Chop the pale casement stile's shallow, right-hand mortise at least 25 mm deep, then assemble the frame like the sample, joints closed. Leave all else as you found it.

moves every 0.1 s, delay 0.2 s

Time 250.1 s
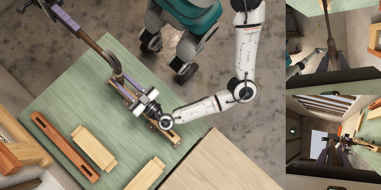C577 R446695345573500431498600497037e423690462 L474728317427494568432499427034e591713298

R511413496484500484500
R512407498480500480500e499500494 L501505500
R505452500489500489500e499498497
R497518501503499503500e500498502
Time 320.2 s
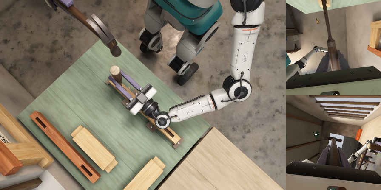C577 R448671348571480432512598484034e423687465 L472728319428488568432500427034e588716300

R500498500501501498500e499495502
R501449495503501498500e495477502
R500425494504500499500e494472499
R500440497501500498500e496481497
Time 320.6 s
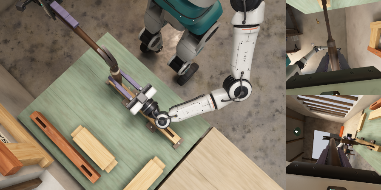C577 R445694348572497431500600495034e424688464 L472728319428489568432499427034e588716300

R500478499e499494499
hold
hold
R500496500496500497500
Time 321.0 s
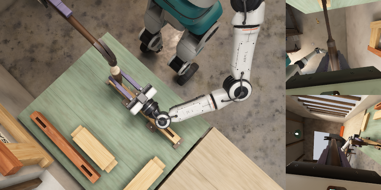C577 R445674347572502431499600502034e422680464 L472728319428488568431500427034e588716300

R500497500496500497500
R507481500488500490500
R519451502473500477500
R517456504474500478500
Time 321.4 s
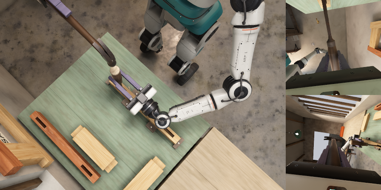C577 R445673347572499431500600499034e422681464 L472728319428488568431500427034e588716300

R504497503492500492500
R492560500512500512500
R482627501526500528500
R483615502522500523500
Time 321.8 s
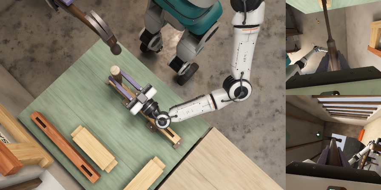C577 R450666348570473434517596479034e423687465 L472728319428488568432500427034e588716300

R496528501503500502500
R505483499500502496500
R509457498497501495500e498485508 L501507500
R511428498489500489500e498488504
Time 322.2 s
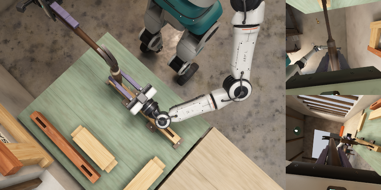C577 R445695349573495431501600494034e424690464 L472728319428488568432500427034e588716300

R512404498481500481500e500501499 L501506500
R509424500483500483500e500505496
R501482501495499495500e500502498
R491558499512500511500e500498502
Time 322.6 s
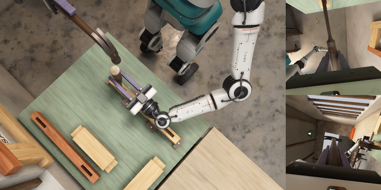C577 R449668348569474433516596479034e423688465 L472728319428488568431500427034e588716300

R481629500526501527500e500497502 L500505500
R482616502522501523500e500501499
R496528502503500503500e501504500 L501506500
R502474497503501498500e499491504
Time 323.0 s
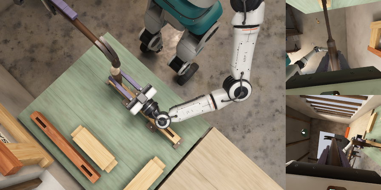C577 R446690348572500431498600497034e423686465 L472728319428488568431500427034e588716300

R501434493505501499500e495474502
R500427495503500498500e494474497 L501506500
R500460499e498489499
Re500499500
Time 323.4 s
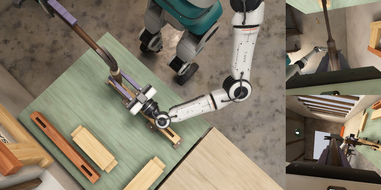C577 R445679347572499431500600498034e422681464 L472728319428488568431500427034e588716300

R498495499
hold
R500496499496500497500
hold
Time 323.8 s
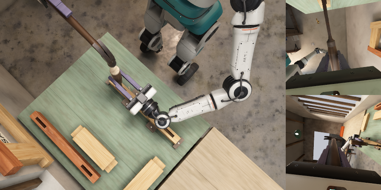C577 R445674347572501431500600501034e422680464 L472728319428488568431500427034e588716300

hold
R513467502482500484500
R522443505470500474500
R512471505
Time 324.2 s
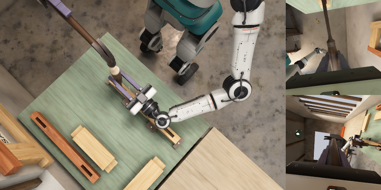C577 R445674347572500431500600500034e422680464 L472728319428488568431500427034e588716300

R499526501502500502500 L501505500
R486596499520500521500
R479635502527500529500
R488577503514500514500 L500506500
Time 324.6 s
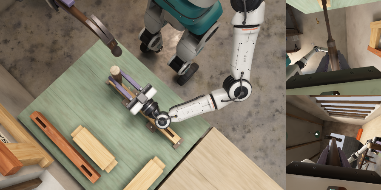C577 R450667348570473434517596479034e424688465 L472728319428488568431499427034e588716300

R502501500502501500500
R508465497500502496500 L501505500
R509447497495501492500
R512414499484500484500e499496501
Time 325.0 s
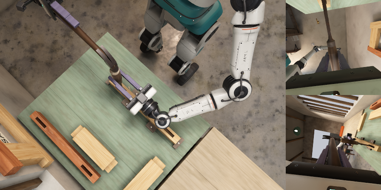C577 R445694349573497432498600495034e424689464 L472728319428489568432500427034e587716300

R512406500480500480500e499500497
R505451501489500489500e500503497 L501506500
R497518500503500503500e501501502
R486597499519500520500e500498502
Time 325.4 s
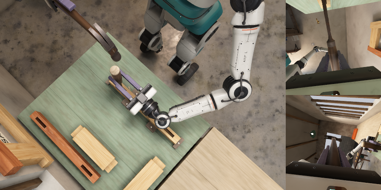C577 R450663348569472433518596478034e424687465 L472728319428488568431499427034e588716300

R479636501527500528500e499499497
R487579502515500514500
R500500500501501499500
R503450496503501497500
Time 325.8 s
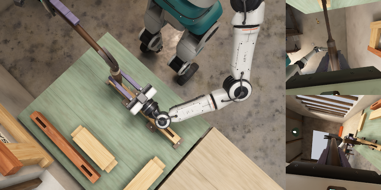C577 R445693348573504431494600499036e423686465 L472728319428488568432500427035e588716300

R501428495505500498500
R500440498501500499500 L501505500
R500478500
hold
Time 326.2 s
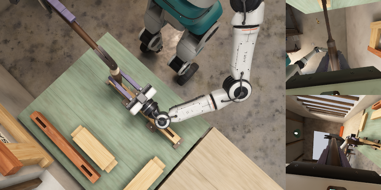C577 R445679347572501431499600500034e422683464 L472728319428488568431500427034e588716300

hold
R497498503499500499500
R493500506502500503500
R487503510507500508500
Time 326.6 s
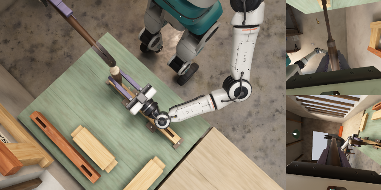C577 R445674347572504431497600503033e422680464 L472728319428488568431500427034e588716300

R482505514511500512500
R478506517513501515500
R477506518514500516500e499476496 Le501500500
R479508516514500516500e497477490
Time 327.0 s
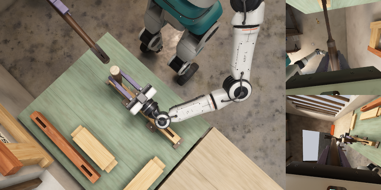C577 R438677353569531434478595522033e421672464 L472728319428488568431500427034e588716300

R483512512514500516500e497484487
R492524502514499516500e497487482
R502535492514497516500e497489476
R511544482514496516500e497493468
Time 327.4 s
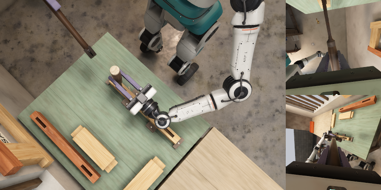C577 R430682359556563446454578544033e421664461 L472728319428488568431500427034e587716300

R516549476514495516500e498495459
R517551475514495516500e500498451
R517550475514496516500e504499447
R516549476513496515500e509499445 L501506500
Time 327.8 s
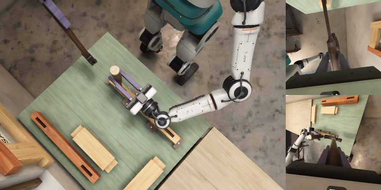C577 R433701353536588469433548557033e420659446 L472728319428488568431500427034e588716300

R514546479511496514500e513502446
R510541484508497510500
R506534490505499506500 L501505500
R503526496
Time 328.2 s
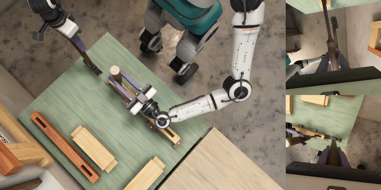C577 R441726342511599495420512559033e425660418 L472728319428488568431500427034e588716300

R501518498
R500510500
R500505500502499502521
hold
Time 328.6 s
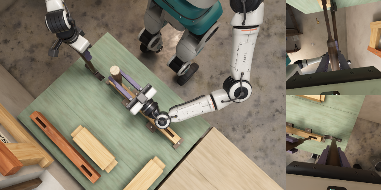C577 R442737340508600498420508559033e426664415 L472728319428488568431500427034e588716300

hold
hold
L500506500
R500501500
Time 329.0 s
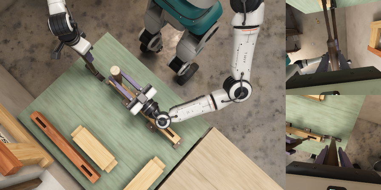C577 R442738340507600499419506559054e426664414 L472728319428488568432500427034e588716300

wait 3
L501506500
R500502500
hold
R499502500
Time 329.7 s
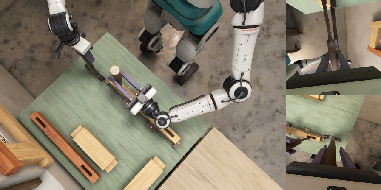C577 R442738340506600500419505559054e426664414 L472728319428488568432499427034e588716300

hold
hold
R500500496501504501500
R500500492501508503500
R500499489501510504500
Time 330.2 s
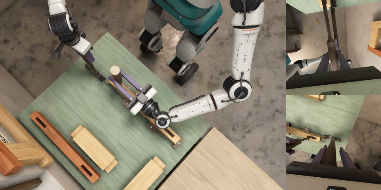C577 R442739340506600500420505559054e426664414 L472728319428488568432499427034e588716300

R501499490501509503500
R500499494501505502500
hold
hold
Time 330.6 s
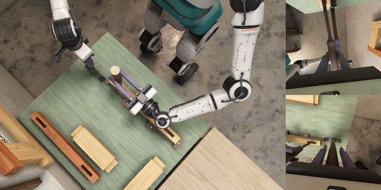C577 R443739336501600501428500569054e429663409 L472728319428488568432499427034e588716300

R500500499500500500460
R500500499500500500460 L500505500
R500500500500500500460
hold
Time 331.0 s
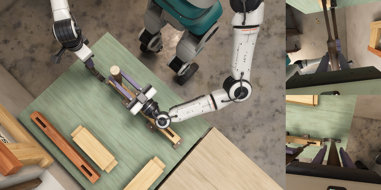C577 R442738336501600502429499570054e429663408 L472728319428488568432499427034e588716300

L501505500
R500500499500500499462
hold
R500500500500500500500
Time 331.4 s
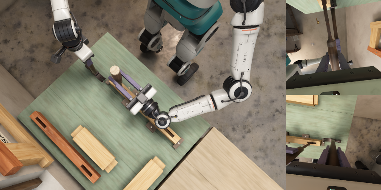C577 R442738336501600501429500570034e429663408 L472728319428488568432500427034e588716300

hold
L501506500
hold
hold
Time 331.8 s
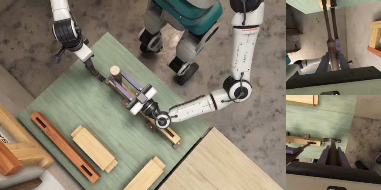C577 R442738336501600501429500570034e429663408 L472728319428488568432499427034e588716300

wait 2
R497495502
R494488505
R490476509
R488465513498500499500
R486459517495500495500
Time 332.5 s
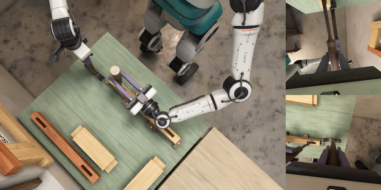C577 R441737337501600502429500570034e429662410 L472728319428488568431500427034e588716300

R486457520491500491500
R486455524487500487500
R487452527484500483500
R488450528482500481500
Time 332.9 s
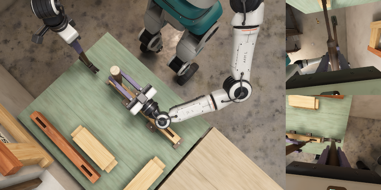C577 R435718346511599491429514569034e422657430 L472728319428488568431500427034e588716300

R489450527481500481500e497506556
R489451525481500481500
R491452522481500481500
R496458513481500481500
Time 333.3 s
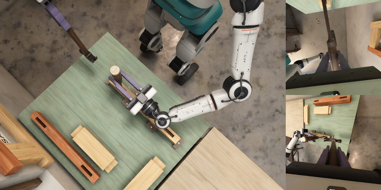C577 R430699357535588468437547562034e420659450 L472728319428488568431500427034e588716300

R502464502481500481500
R508470493481500480500
R512474486481500480500
R515480482481500480500
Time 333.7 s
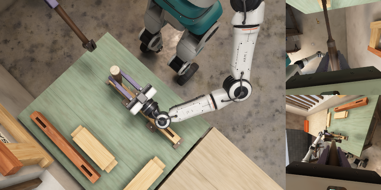C577 R428681363557562446455578543034e421664462 L472728319428488568431499427034e588716300

R519486480482500481500
R523495477483500482500
R525503476485500484500e501521498
R521506480489499487500e500518493
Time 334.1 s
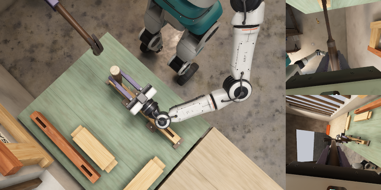C577 R434673355569527433480596519034e421672465 L472728319428488568431500427034e588716300

R515505486492499491500e500514493
R508501493
hold
hold
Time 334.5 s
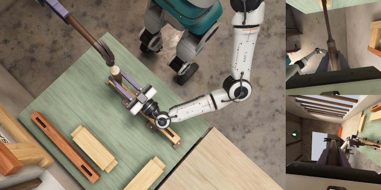C577 R443676346571503430498600502034e422680463 L472728319428488568431500427034e588716300

R501497500496500496500
hold
R500498500497500496500
R500498500497499497500
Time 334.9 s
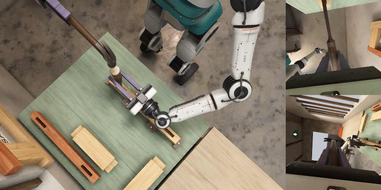C577 R444676346572503430498600502034e422680463 L472728319428488568431500427034e588716300

hold
R500498499497500497500
R500498499
R502492500495500495500
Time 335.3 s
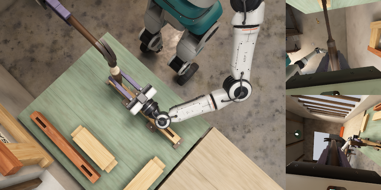C577 R444676346572501431499600501034e422680463 L472728319428488568431500427034e588716300

R512464499482500484500
R518442499471500475500
R510470501
R498524502501499502500
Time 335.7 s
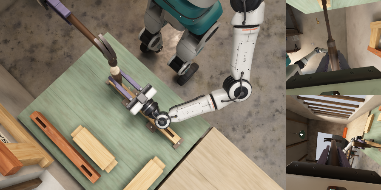C577 R446669346571487431508599490034e422683463 L472728319428488568431500427034e588716300

R487595502520500521500
R482634505528501529500e498490503
R489578504515501514500e499495501
R501502501500500498500e500499501
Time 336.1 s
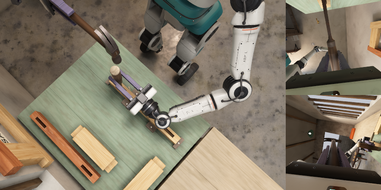C577 R445690347572499430498600497034e423686463 L472728319428488568432499427034e588716300

R507466497497500495500e500496504 L500505499
R509447497494500492500e499495502
R511414497484499485500e499497498 L501506500
R511406498480499480500e500504495
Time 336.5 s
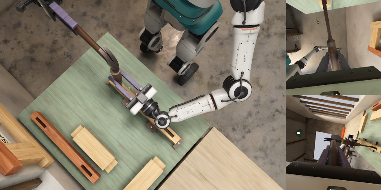C577 R445692347571494430502600494034e423688464 L472728319428488568431500427034e588716300

R505451499489500488500e500505495
R497518501503500502500e501502502
R487597501519500520500e500497503
R481636505527500529500e499497499
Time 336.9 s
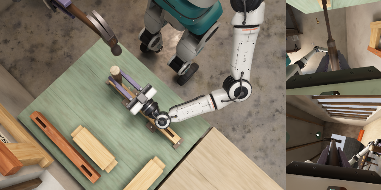C577 R449661346568467434521594475034e423687463 L472728319428488568431500427034e587716300

R489579504515500514500e500502499
R500498500501500498500e501501502
R502451496502501498500e497484503
R500429495504500498500e495474501
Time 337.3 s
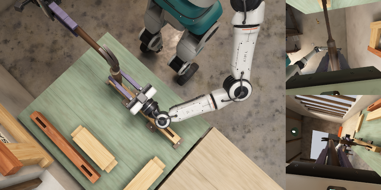C577 R443697348572500431497600497041e423687463 L472729319428488568432499427034e588716300

R500440497e496481497
R500477499e499494499 L501505500
Re500500500
Re501504501
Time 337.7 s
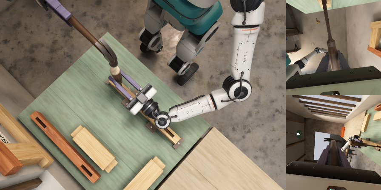C577 R444675346572500431500600500034e422680463 L472728319428488568431500427034e587716300

hold
hold
hold
R501497500497500497500 L501506500
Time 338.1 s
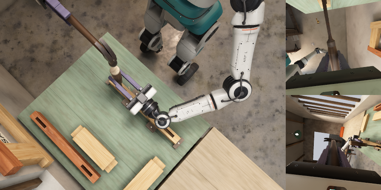C577 R444675346572501431499600501034e422680463 L472728319428488568431500427034e588716300

R506480499488500490500
R514450498474500477500
R512455500475500478500
R502496501491500492500
R493560501511500512500
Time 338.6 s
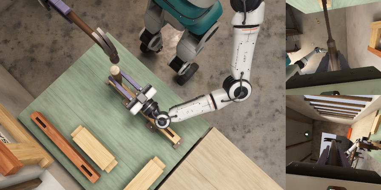C577 R448662346569470434519595477034e423688462 L472728319428488568431500427034e588716300

R485627504527500528500
R485614506523500523500
R496527503503500502500
R505482499500501497500
